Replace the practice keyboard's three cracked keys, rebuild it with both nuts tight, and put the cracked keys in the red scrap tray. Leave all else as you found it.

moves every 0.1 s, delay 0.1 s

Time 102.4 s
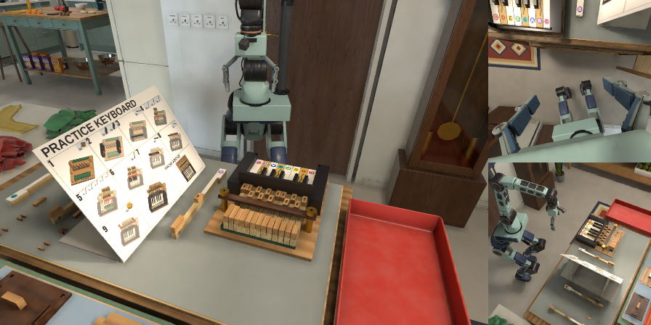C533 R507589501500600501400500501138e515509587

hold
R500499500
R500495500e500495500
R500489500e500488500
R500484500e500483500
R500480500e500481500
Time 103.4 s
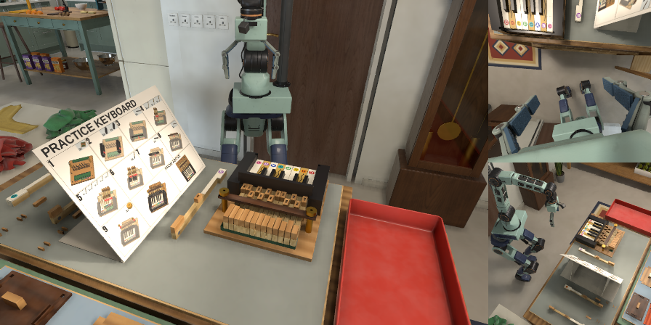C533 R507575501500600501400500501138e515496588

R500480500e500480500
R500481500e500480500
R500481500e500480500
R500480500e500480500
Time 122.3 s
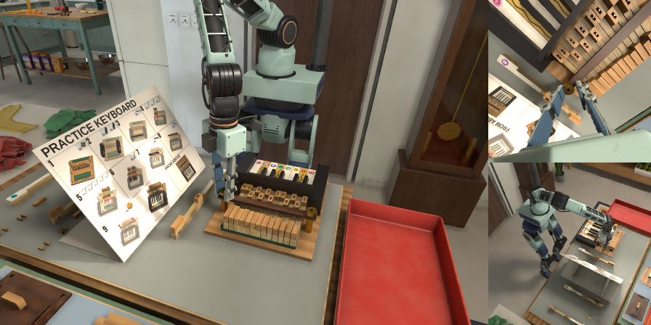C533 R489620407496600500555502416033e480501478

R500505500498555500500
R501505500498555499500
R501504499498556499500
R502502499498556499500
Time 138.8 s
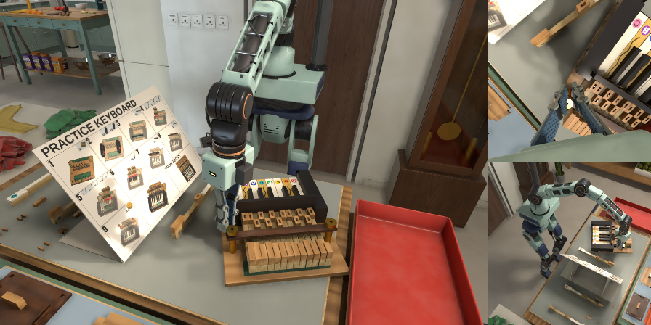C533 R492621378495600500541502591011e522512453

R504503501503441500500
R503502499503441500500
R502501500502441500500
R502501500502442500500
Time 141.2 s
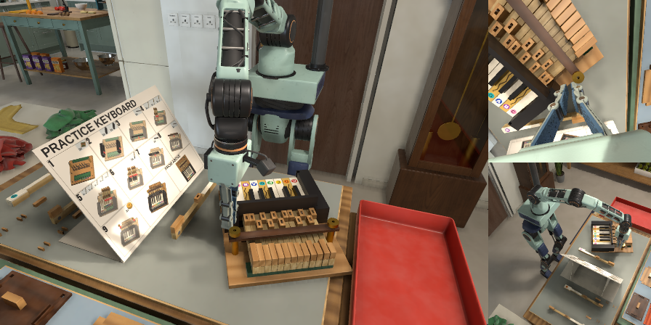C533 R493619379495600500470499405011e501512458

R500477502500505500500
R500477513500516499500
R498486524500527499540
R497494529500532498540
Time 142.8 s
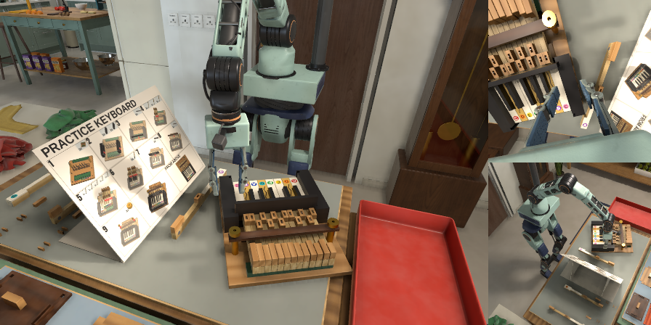C533 R492616406500600501401500487052e505490471

R499514500
R499516500499500499500
R500514500
R500508501
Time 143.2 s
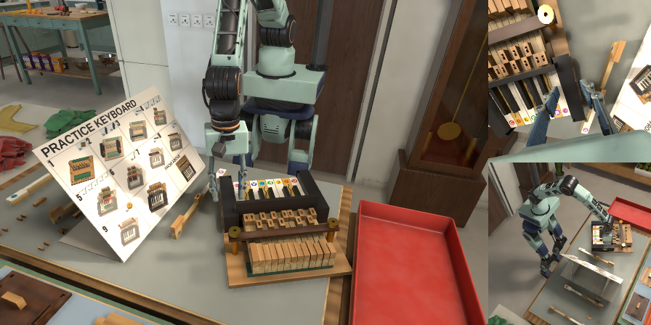C533 R491622406501600500401501487052e503493469

hold
hold
R500500500500500501471
R500500500
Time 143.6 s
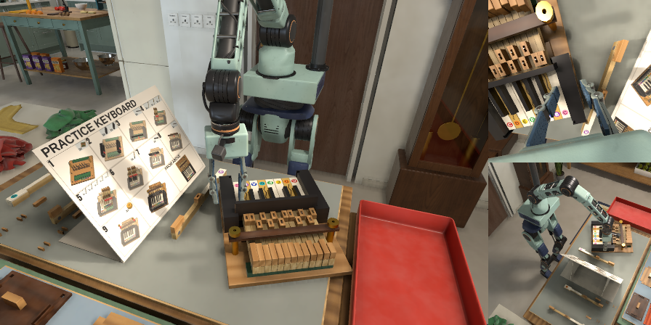C533 R491623406500600500401500487049e504493469

hold
hold
hold
hold
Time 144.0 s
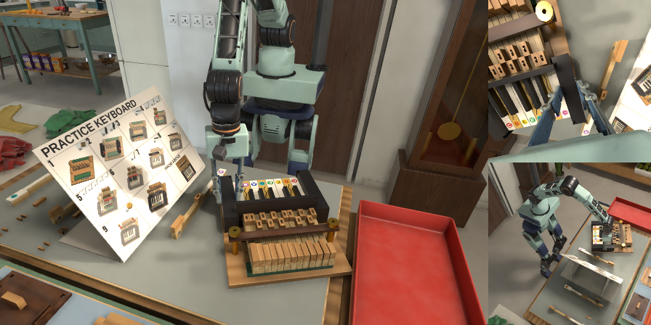C533 R491623406500600500401500487035e504493469

hold
hold
R500500506500502500500
R500500511500504500500
R501500517501506499500
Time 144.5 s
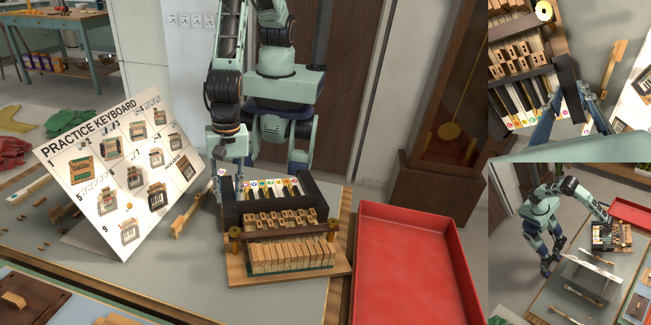C533 R491623406500600499401500488035e504492469

R501501518501506500500
R500501517502505500500
R501501516502505500500
R500501512
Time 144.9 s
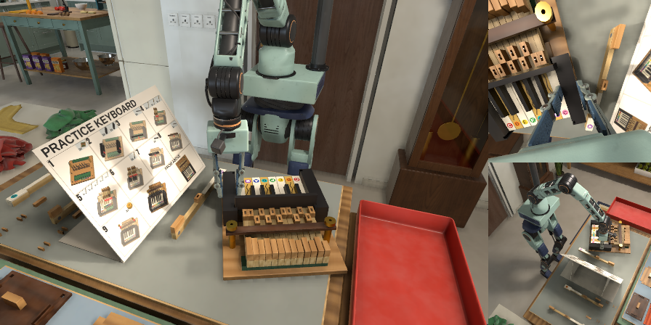C533 R492623413500600499400500497034e505488473

hold
hold
R501501510501503500500
R502500517501506500500
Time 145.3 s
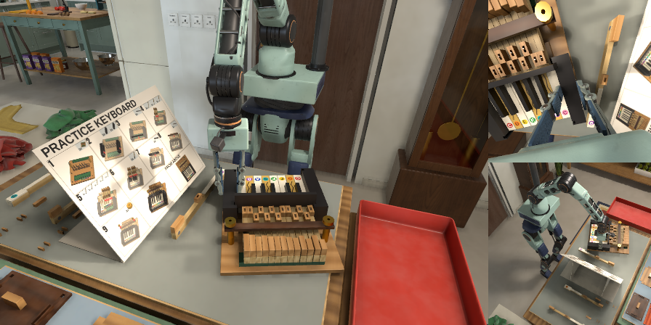C533 R492623414500600499400500498034e505487473

R503501522501508500500
R504501522502508500500
R505501522502508499500
R505501522502508499500
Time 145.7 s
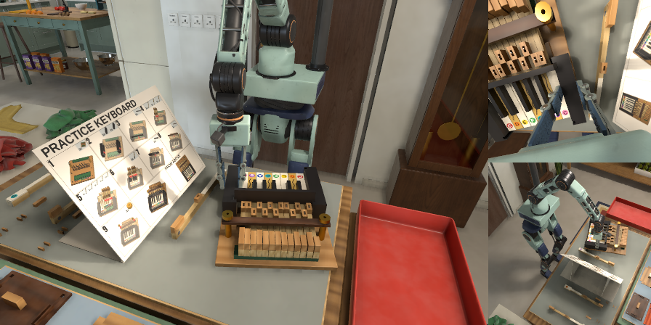C533 R493623421499600498400500507034e507485476

R505501522502509499500
R506501523502509499500
R507501522502509499500
R508501521502509499500
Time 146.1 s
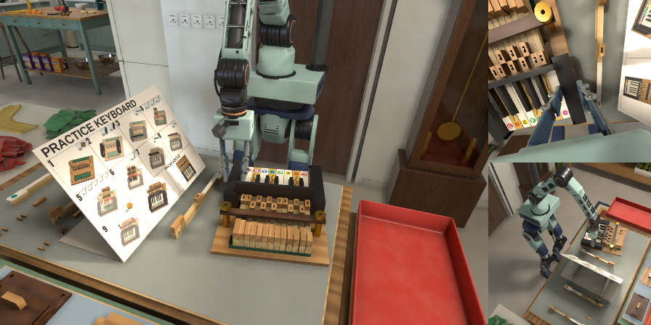C533 R496623429500600498402500517035e508481479

R508501521502509499500
R508501521502509499500
R508501520502509499500
R508501518502508499500
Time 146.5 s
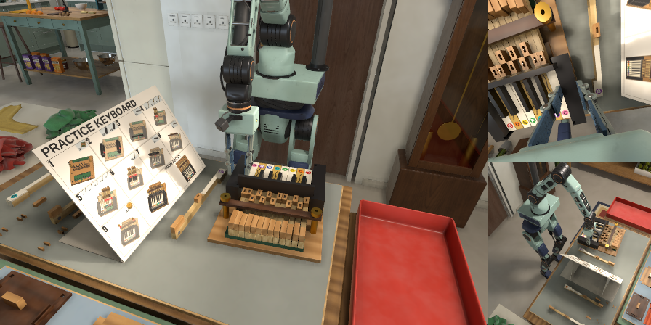C533 R499623438499600498404500529035e512477482

R506501513502506499500
hold
R501501503502502499500
hold
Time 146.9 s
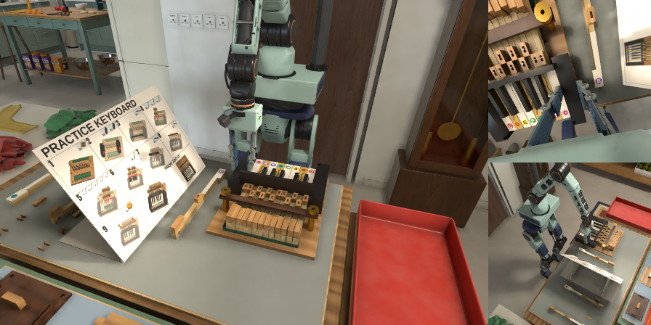C533 R501623441499600498406500534035e513476483

R501500502502502499515
R501500502501502499511
hold
hold
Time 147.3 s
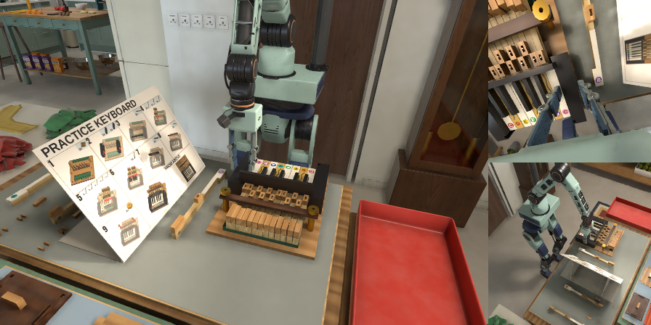C533 R501623442500600499406500535046e512476483

hold
hold
R500489500
R500477500500502500494
R498472496500512500500
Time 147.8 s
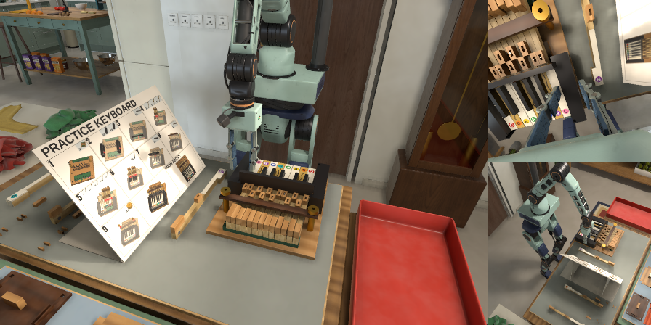C533 R501620441500600500407501536046e514473486

R497475491501524500500
R495484484501537500500
R493494479501545500500
R493500478500548500500
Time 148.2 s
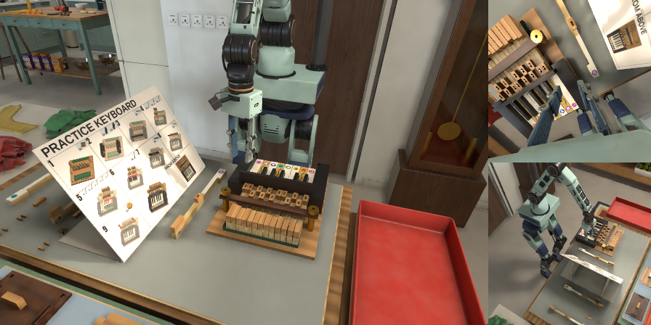C533 R500611438500600500424500565040e518471488

R493501478500549500500
R493501480500550500500e509510485
R493501481500549500500
R493500481500549500500
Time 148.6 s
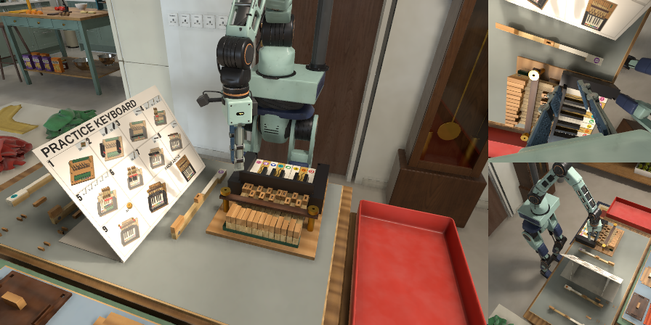C533 R496611427500600501497499600040e523477479

R494500481500549501500
R494501480500549501500
R493501479499549500500
R492500478499549500500
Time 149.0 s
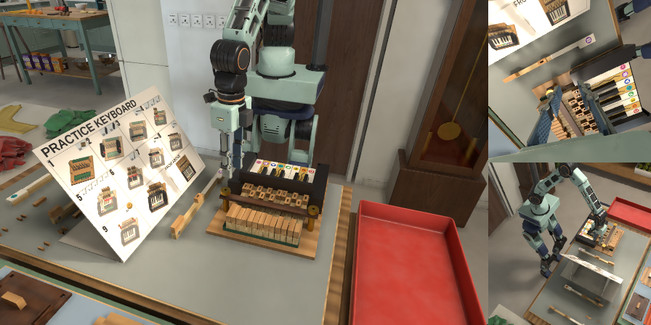C533 R494611420500600501558499581040e528481474

R492501478500548500500
R494504480500543500500
R495507483500534501500
R496504490499520501500
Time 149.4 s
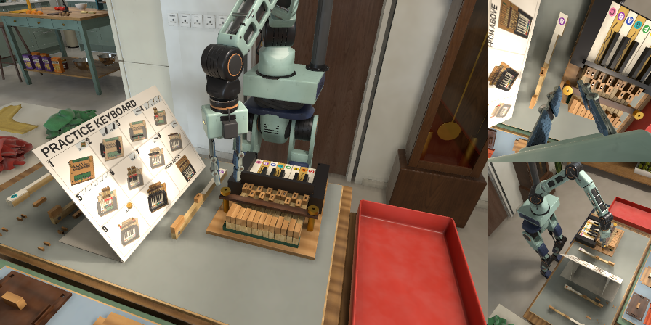C533 R491612410500600501597499524040e533489466

R499501496499507500500
hold
hold
R500506501
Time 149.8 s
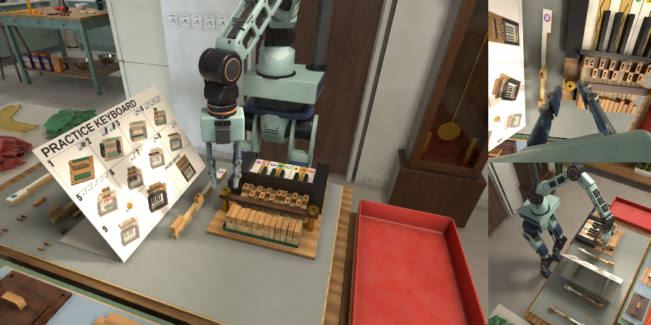C533 R490613408500600501600500506040e534492464

R500512501
R500513500
R501511500
R501507500
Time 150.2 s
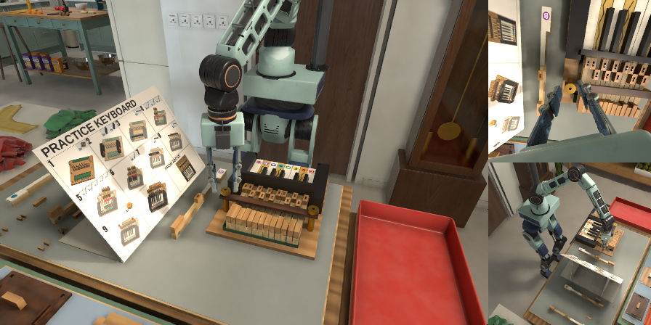C533 R490616408500600501600500506040e533494463

hold
hold
hold
R500500500500499500471
hold
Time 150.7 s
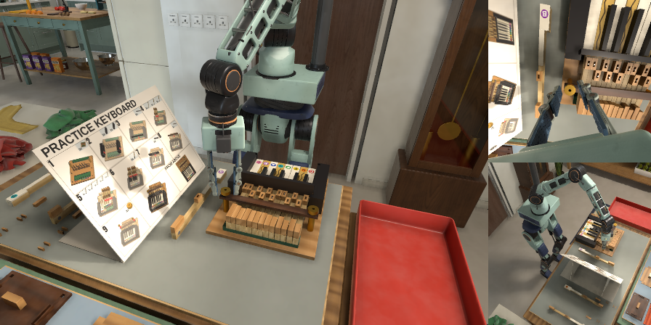C533 R490618408500600501600500507040e533495462

hold
hold
hold
hold
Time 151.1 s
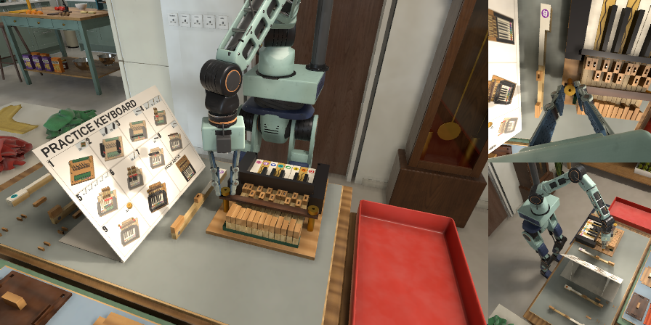C533 R490618408500600501600500507023e533495462

hold
hold
R500499500500490500500
R500499500500471500500
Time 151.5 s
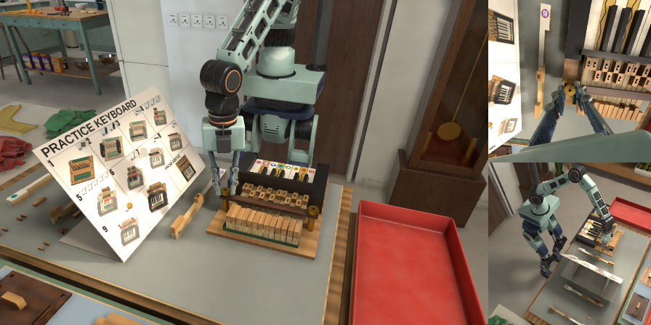C533 R490618408500600501600500507023e533495462

R500499500499457500500
R500499500499453500500
R501499500500453500500
R501499500500453500500
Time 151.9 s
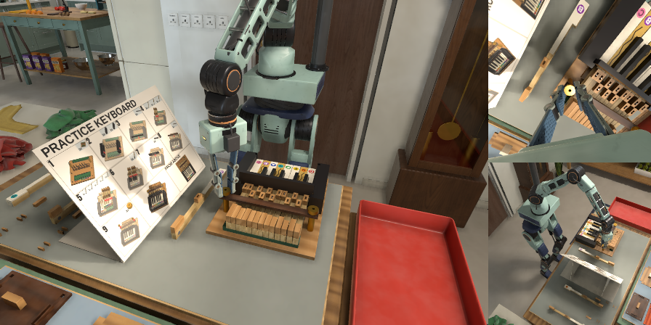C533 R489618408500600500575500566023e526492464

R501499500500453500500
R501499500500453500500
R501499500500453500500
R501499501500453500500
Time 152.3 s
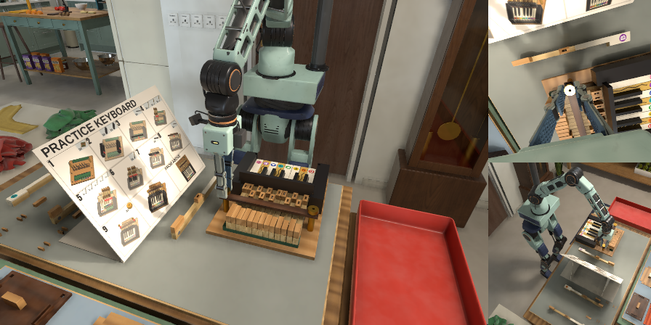C533 R489619407499600500514500599023e520491466

R501499501500453500500
R501499501501452500500
R501499501501452500500
R500499501501453500500
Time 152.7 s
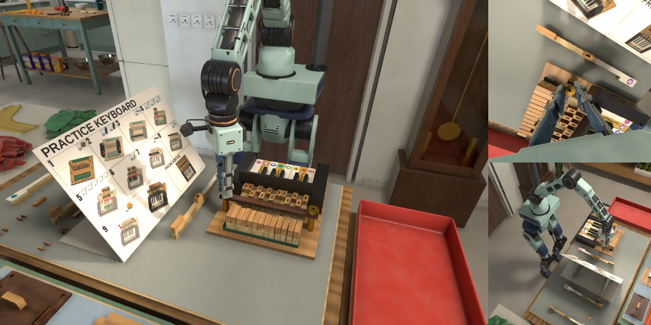C533 R489619407499600500453499588023e515490468

R500498501501453500500
R500498501501453501500
R500498501500454501500
R499498501500453501500
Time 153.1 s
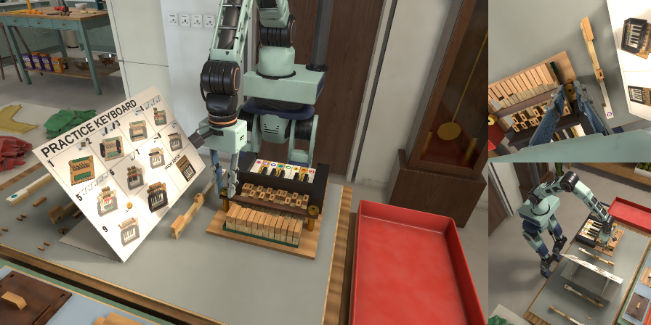C533 R490619407499600500404499528023e506490471

R499498501500453501500
R499498500500453501500
R499499500500453502500
R498498500500453502500
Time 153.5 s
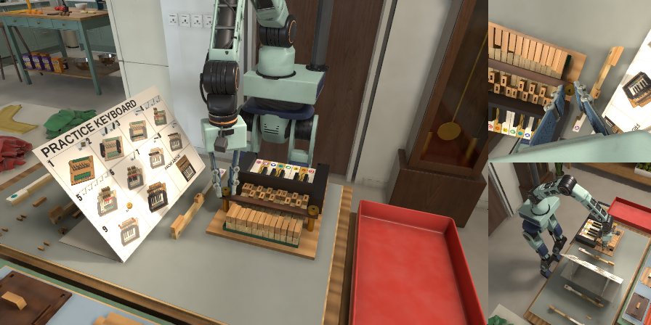C533 R490619407500600500406500466023e501491472

R498498499500453501500
R498498499500453501500
R498498499501454501500
R498498498501453501500
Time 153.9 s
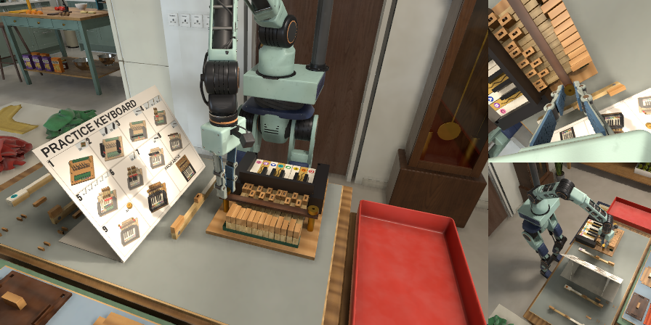C533 R490619407499600500451500413023e495492474

R499498498501453501500
R499498498501454501500
R499498498501453501500
R499498498501453502500
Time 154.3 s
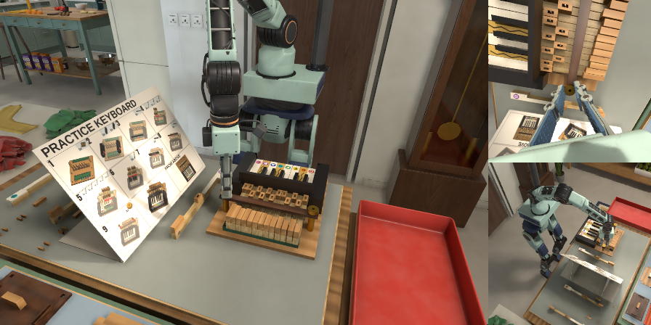C533 R490619408498600502528502404023e488496476

R500498498501453502500
R500498498500467501500
R500498498500486501500
hold
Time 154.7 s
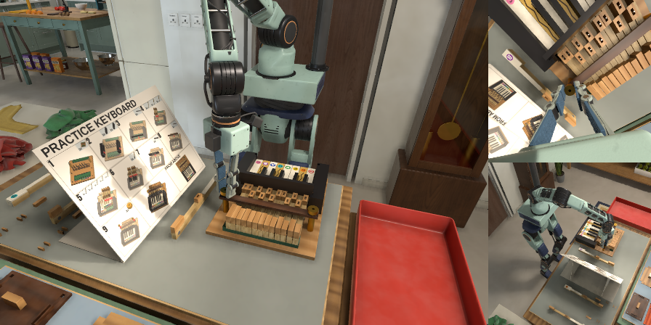C533 R490619408496600502575504434023e485497477

hold
R500500500500500500500
hold
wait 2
R500500500500501500515
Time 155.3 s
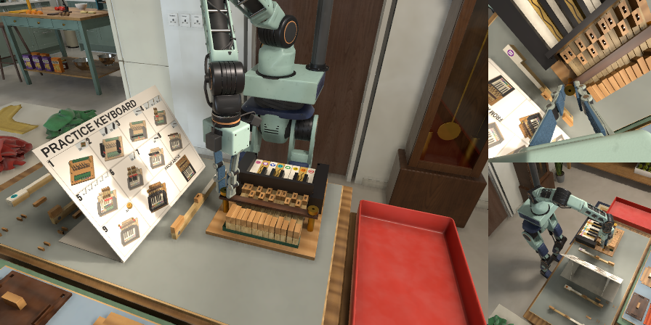C533 R490619408496600502576504435023e485497477

R500500500500500500511
R500500500500500500500
hold
R501500500500504500500
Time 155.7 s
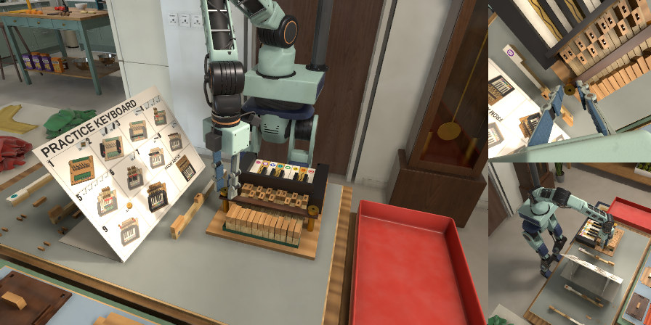C533 R490619408496600502576504435034e485497477

R501499499499524500500
R501498498498545501500
R500498498498554501500
R500499499498555500500
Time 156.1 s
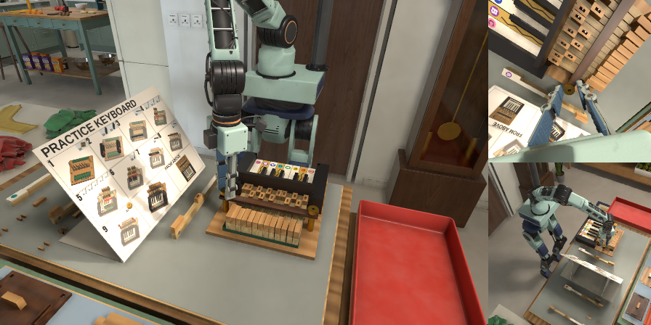C533 R490618407496600501539503408034e488495476

R500500500498556500500
R500500500498556500500
R500499500498555500500
R500499500498556500500
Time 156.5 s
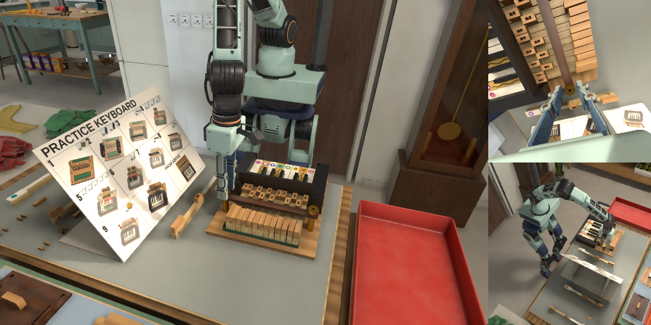C533 R490618407496600501448499415034e498492473

R500500501499555500500
R500500500499555501500
R500500500498555501500
R500500500498556501500
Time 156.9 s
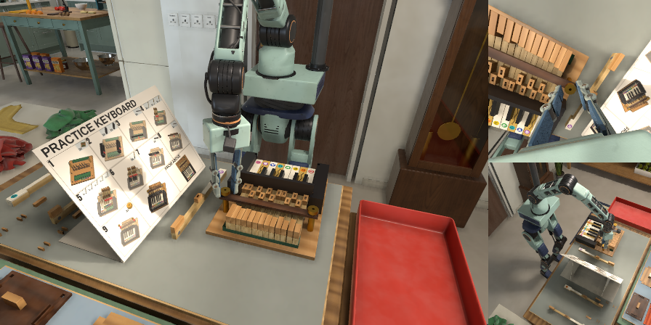C533 R490618407496600501402496482034e506490470

R499500501498556500500
R500500500498556500500
R500500500498555501500
R500500500498556501500
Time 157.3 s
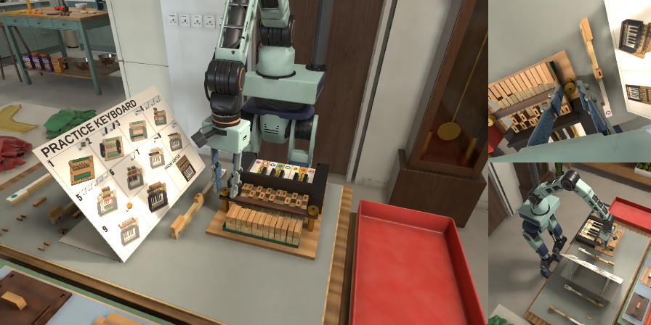C533 R490618407496600502422496562034e514490468

R500500500498555500500
R500500501498555500500
R500500501498555501500
R500500500498555501500
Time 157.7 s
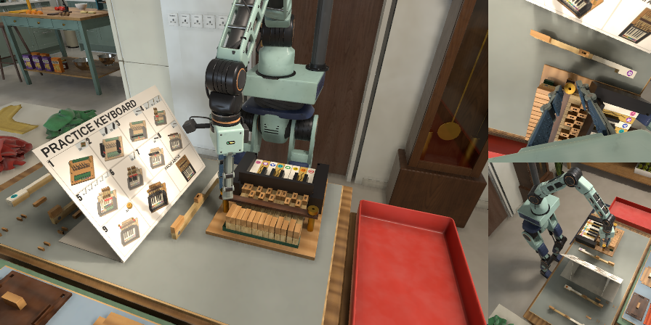C533 R490618407496600501494498600034e522491466

R499500500498557501500
R499500500498556501500
R500500500498556501500
R500500500498555501500e515505496
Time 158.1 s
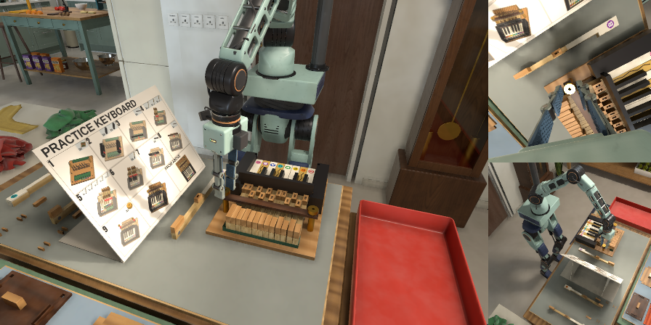C533 R490618407496600502563501577034e528492464

R500500500498555501500
R499499500498552501500
R500500500498533500500
R500500500
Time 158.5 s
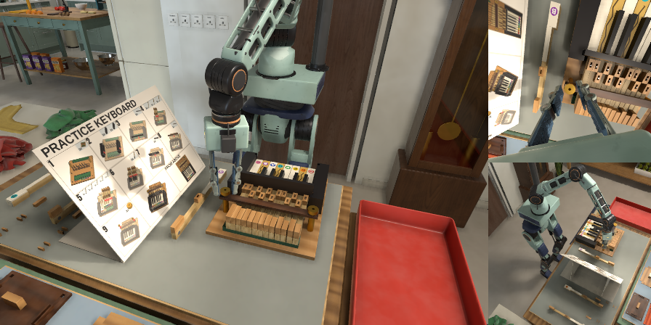C533 R490617407496600501600504508034e536495462

hold
hold
R500501501500500500477
R499502501501496500500
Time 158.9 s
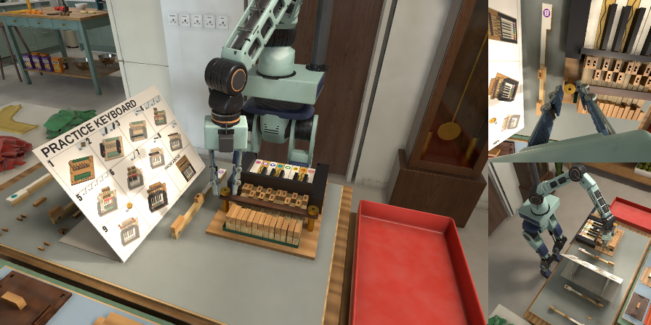C533 R490617407496600501600504507034e536495462

R499501501501477500500
R500501500502456500500
R500500500502445500500
R500501500502443499500
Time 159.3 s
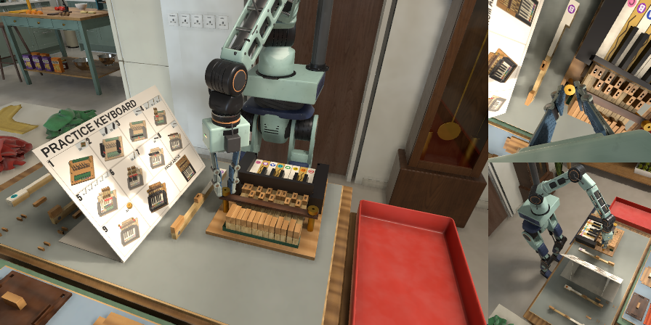C533 R490618407495600501581503558023e531493463

R500501500502444499500
R501501500503444499500
R501501501503445499500
R501501501503445499500
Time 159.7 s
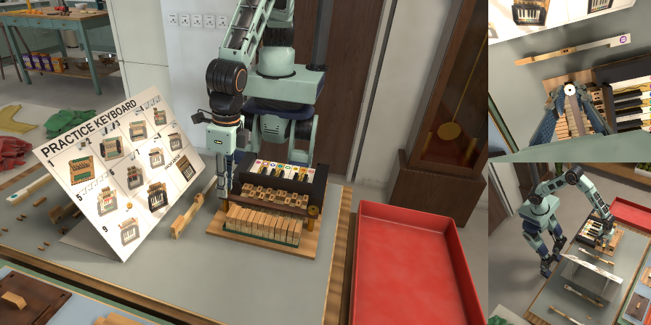C533 R489618407495600501511500599023e523491466

R501501501503444499500
R501501501504444499500
R501501502504443499500
R501501502503443499500
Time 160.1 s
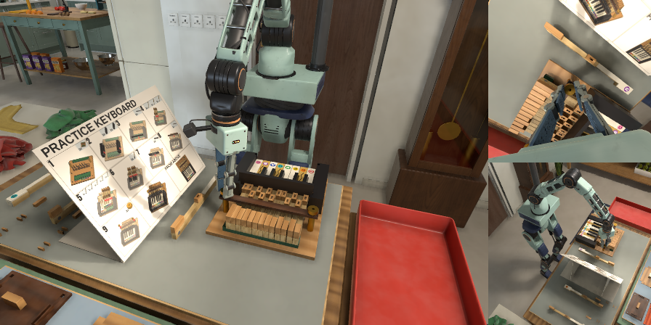C533 R489618407495600501441497580023e517490468

R501501502503444500500
R501501502504444500500
R501501502504445500500
R500501502503445500500
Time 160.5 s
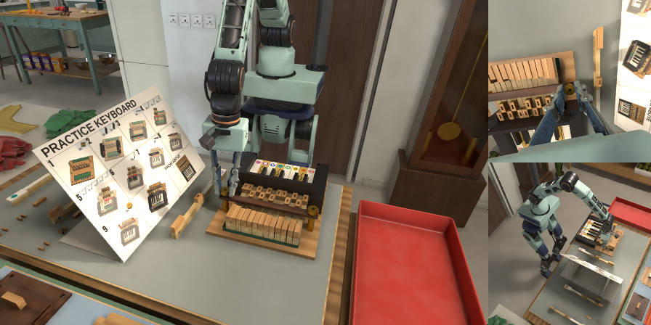C533 R490618407496600501400496498023e507490471

R500501503503444500500
R500501502503444500500
R500501502503445500500
R499501502503444500500
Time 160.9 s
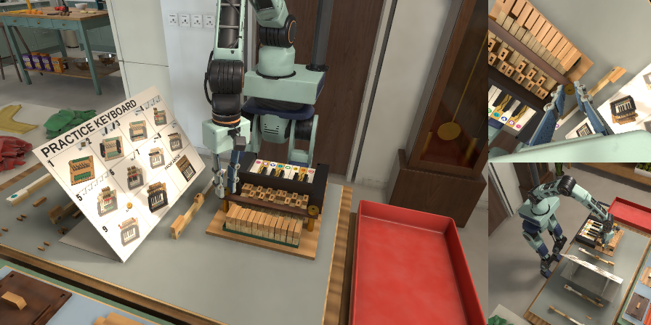C533 R490618407496600501435498424023e499491473

R499501502503444500500
R499501502503445500500
R499501501503445500500
R499501501503444500500
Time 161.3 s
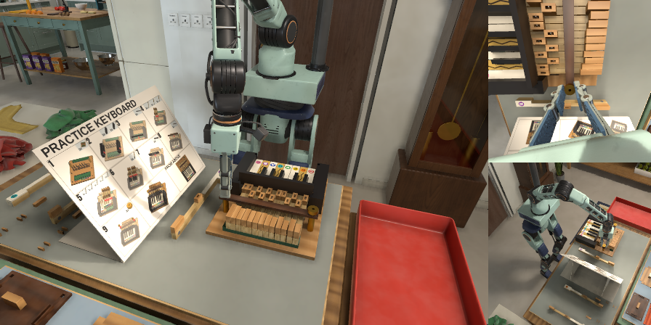C533 R490618407495600501514501401023e492493475

R499501501503444499500
R499501500503448499515
R499501500502467500511
hold
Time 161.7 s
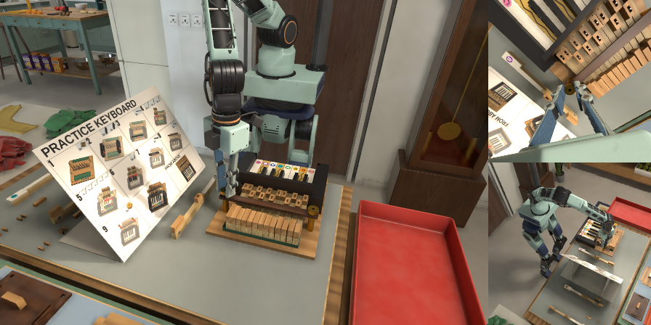C533 R489619408496600501574504433031e485497477

R501500500500498500500
R500500500500504500500
R500500500499524500500
R500500500499545500500
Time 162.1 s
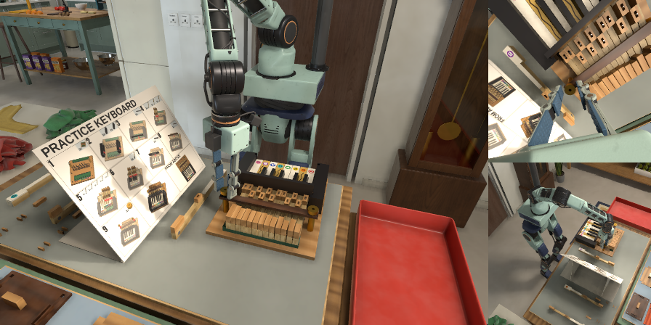C533 R489619408496600501565504424034e486496477

R501499500498554500500
R500499499498556500500
R500500500498556500500
R500500500498556501500
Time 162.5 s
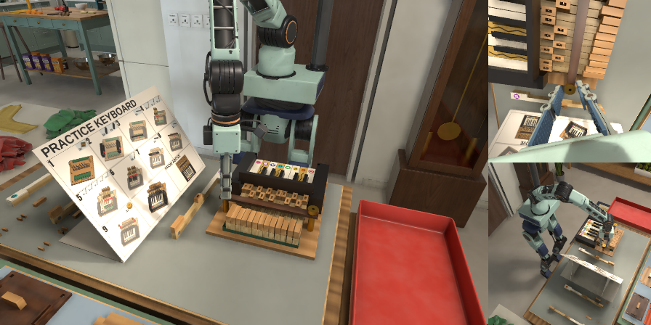C533 R490618408496600501498501400034e492494475

R500500500498556501500
R500500500498555500500
R500500500498556500500
R500499500498555500500
